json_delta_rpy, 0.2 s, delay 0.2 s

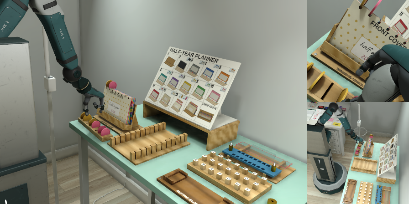R 125 -465 84, 11 1 -99, -5 -100 -1, 35, tips 15 13 125, 15 81 125, 6 44 74. Base. Camera -998 163 603, 71 -62 -34, -64 -76 5

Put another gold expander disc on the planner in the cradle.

{"arm": {"position": {"x": -0.1, "y": 0.6, "z": -1.0}}}
